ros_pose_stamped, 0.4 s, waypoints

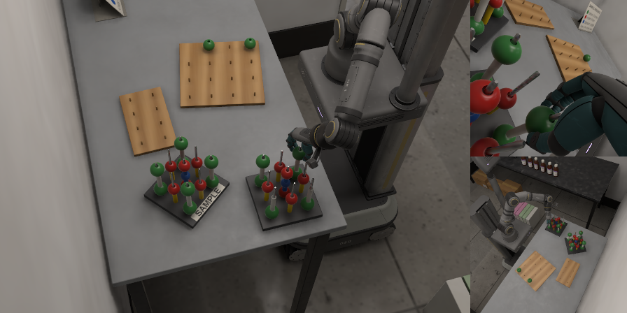R 309 287 139, -1 2 -100, 42 -91 -2, 31, tips 13 18 104, 18 62 105, 3 62 105. Base. Camera 718 1083 1484, -15 -52 -84, -96 27 1
pose: {position: {x: 0.3092, y: 0.2872, z: 0.1390}, orientation: {x: -0.977, y: -0.213, z: 0.003, w: 0.010}}
gripper: {position: 0.0314}
thumb: {thumb_x: 0.0126, thumb_y: 0.0178, thumb_z: 0.1043}
index: {index_x: 0.0179, index_y: 0.0618, index_z: 0.1050}
middle: {middle_x: 0.0033, middle_y: 0.0619, middle_z: 0.1048}
base: {forward: 0.0000, left: 0.0000, turn_left: 0.000}

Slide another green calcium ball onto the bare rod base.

pose: {position: {x: 0.3092, y: 0.2861, z: 0.1420}, orientation: {x: -0.977, y: -0.213, z: 0.002, w: 0.010}}
gripper: {position: 0.0172}
thumb: {thumb_x: 0.0126, thumb_y: 0.0207, thumb_z: 0.1043}
index: {index_x: 0.0179, index_y: 0.0597, index_z: 0.1049}
middle: {middle_x: 0.0033, middle_y: 0.0608, middle_z: 0.1048}
base: {forward: 0.0000, left: 0.0002, turn_left: 0.000}
